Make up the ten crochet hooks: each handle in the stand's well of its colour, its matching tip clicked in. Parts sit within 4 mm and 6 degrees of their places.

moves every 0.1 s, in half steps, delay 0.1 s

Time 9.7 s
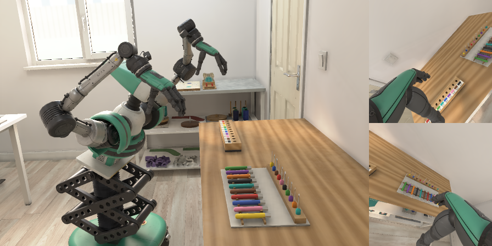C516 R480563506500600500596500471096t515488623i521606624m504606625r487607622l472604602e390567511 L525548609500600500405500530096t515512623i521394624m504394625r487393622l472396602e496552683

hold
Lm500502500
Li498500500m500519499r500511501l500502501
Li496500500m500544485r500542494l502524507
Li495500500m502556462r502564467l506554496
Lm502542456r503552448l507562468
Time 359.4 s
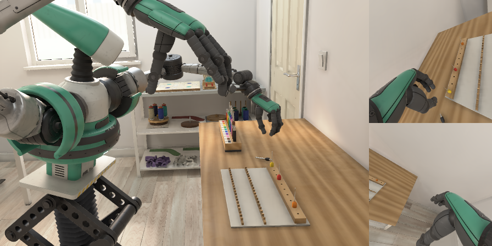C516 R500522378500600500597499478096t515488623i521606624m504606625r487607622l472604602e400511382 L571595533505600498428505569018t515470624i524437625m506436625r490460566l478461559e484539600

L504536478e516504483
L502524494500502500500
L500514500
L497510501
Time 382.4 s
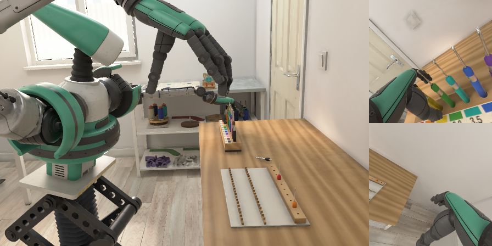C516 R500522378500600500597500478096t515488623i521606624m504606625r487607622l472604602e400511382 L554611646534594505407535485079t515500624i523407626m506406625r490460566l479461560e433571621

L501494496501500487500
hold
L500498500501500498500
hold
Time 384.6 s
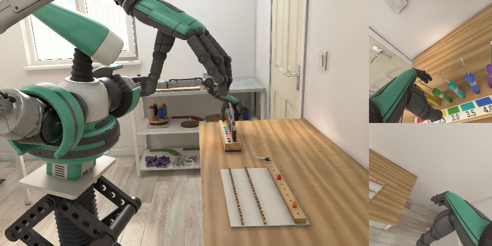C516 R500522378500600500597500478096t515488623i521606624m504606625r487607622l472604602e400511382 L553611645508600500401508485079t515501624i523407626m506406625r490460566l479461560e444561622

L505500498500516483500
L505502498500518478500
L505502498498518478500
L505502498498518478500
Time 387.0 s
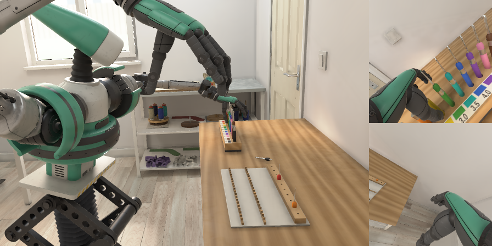C516 R499522378500600500597499478096t515488623i521606624m504606625r487607622l472604602e400511382 L557610643530594486409533526080t516502624i523407626m506406625r490460566l479461560e449559621

Lt496490501
Lt496489501
hold
L503496499499500497500t496489501
L503494499496496488500t496489501
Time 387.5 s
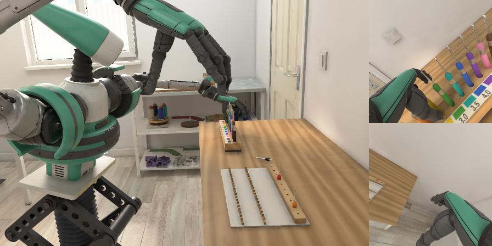C516 R499521378501600500597499478096t515488623i521606624m504606625r487607622l472604602e400512382 L557610643530594486409533526080t516502624i523407626m506406625r490460566l479461560e449559621

L501492498494492476500t496488501
L501490498493490469500t495487501
L501492498492492471500
L501488496495496481500t496485501
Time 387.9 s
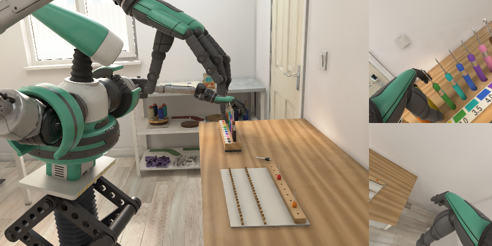C516 R499521378501600500597499478096t515488623i521606624m504606625r487607622l472604602e400511382 L556609643545588484414548519082t515504624i523407626m506406625r490460566l479461560e442563622

L504482495
L506470496t497483501
L506458496t497483500
L503442497t497482500
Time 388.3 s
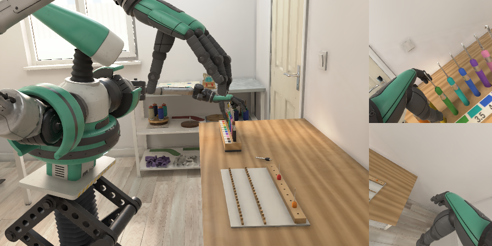C516 R500521378500600500597499478096t515488623i521606624m504606625r487607622l472604602e400512382 L556606643550585483417552517082t515503624i523407626m506406625r490460566l479461560e439566622

L503428499
L499410502t497497500
L500400500t500504500
L504408495t502511500
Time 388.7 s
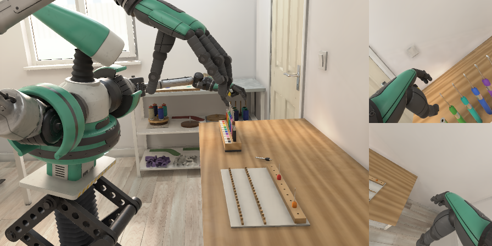C516 R500522378500600500597500478096t515488623i521606624m504606625r487607622l472604602e400512382 L557588642551585484417553517065t512487624i523407626m506406625r490460566l479461560e438563622

L513426490500502500500t503512500
L533450477500504500500
L552472462500506500500t501505500
L557488439500508500500
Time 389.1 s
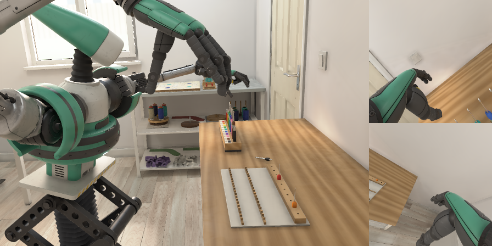C516 R500522378500600500597499478096t515488623i521606624m504606625r487607622l472604602e400511382 L560575640550585483417553519076t514498625i523407626m506406625r490460566l479461560e441558622

L551496421501508498500
L534498404501508498500
L517498393500508500500
L503498389500510500500
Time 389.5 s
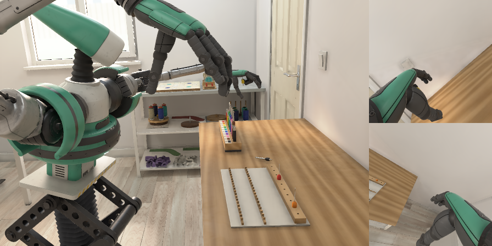C516 R500522378500600500597500478096t515488623i521606624m504606625r487607622l472604602e400512382 L571574621549585480419553524078t514500624i523407626m506406625r490460566l479461560e447555622

L499498388500512500500
L497498389499512497500
L498498387498512499500
L495500388500512500500
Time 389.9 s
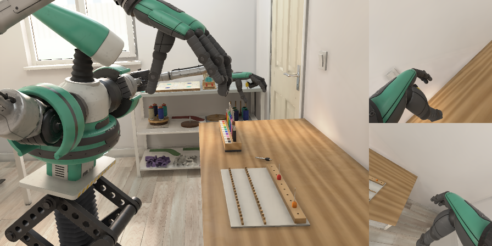C516 R500522378500600500597500478096t515488623i521606624m504606625r487607622l472604602e400511382 L571573597548584476421554531079t515500624i523407626m506406625r490460566l479461560e447555622

L496500386500514500500
L495504388500514500500
L493506387500512500500
L491514389500512500500
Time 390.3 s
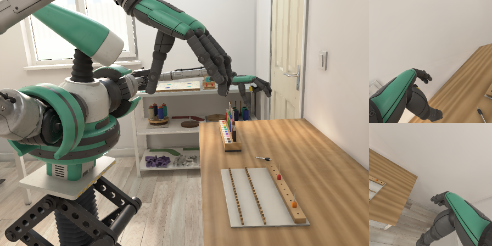C516 R500522378500600500597500478096t515488623i521606624m504606625r487607622l472604602e400511382 L570574573545585472424553538079t515500624i523407626m506406625r490460566l479461560e450553621

L487522392500512500500
L485528393498512499500
L482534394498512499500
L479538395500512500500e540492486
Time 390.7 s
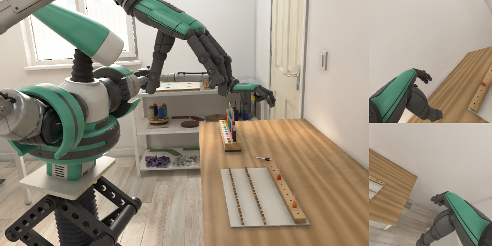C516 R500522378500600500597500478096t515488623i521606624m504606625r487607622l472604602e400511382 L567579550543584468428553544079t515500624i523407626m506406625r490460566l479461560e456552619

L479536397500510500500e543488483
L481534398501508498500e547488480
L482536400500508500500e552494473
L485530412500506500500
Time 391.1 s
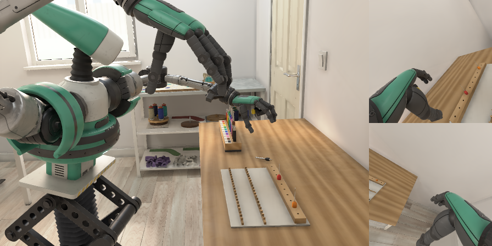C516 R500522378500600500597499478096t515488623i521606624m504606625r487607622l472604602e400511381 L563586531541584466431553549079t515500624i523407626m506406625r490460566l479461560e465550615

L488522433498504499500
L490516455
L494508472498502499500
hold
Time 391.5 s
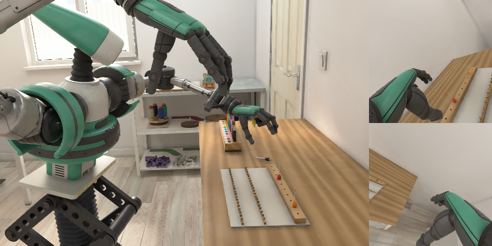C516 R500522378500600500597500478096t515488623i521606624m504606625r487607622l472604602e400511382 L560591515540584464433554551079t515500624i523407626m506406625r490460566l479461560e473551611

L501500498
L500500500
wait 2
Lt505497501i500497499m500499500
Lt532479500i501483495m500491500r500500505l500500501
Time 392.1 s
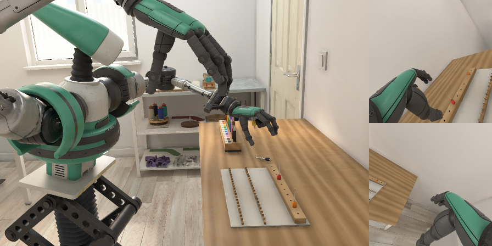C516 R500522378500600500597500478096t515488623i521606624m504606625r487607622l472604602e400511382 L560592514540584463433554551079t515500624i523407626m506406625r490460566l479461560e474552610

Lt554453487i502469488m499472498r499493532l500500514
Lt552429468i503461479m498452485r494453553l492479540
Lt519421454i502467477m498457482r494408535l482438538
Lt488437460i501480483m499473484r494407503l481423514
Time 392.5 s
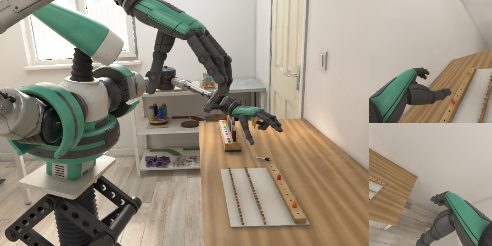C516 R500522378500600500597500478096t515488623i521606624m504606625r487607622l472604602e400511382 L560592514540584463433554551066t568459614i525377615m506378623r489453599l479461577e474552610

Lt480464477m499489491l485439489
Lt488486491i500497496m500493493r499482487l497470483
Lt494496499r499491491l500489491
Rm500499500 Lt497499500l501496495
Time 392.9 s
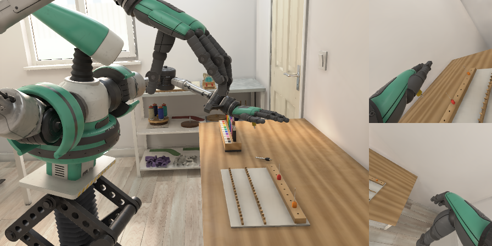C516 R500522378500600500597500478096t515488623i521606624m504606625r487607622l472604602e400511382 L560592514540584463433554551029t558397574i527357598m504350606r483361604l459382590e474552610

Ri498500500m500485500r500492501l500499501
Ri496500500m500453485r500462496l502480507 Lt498499500m500499499
Ri495500500m501445465r502437471l505448498
Rm502457453r502446450l507437471 Lt498499500
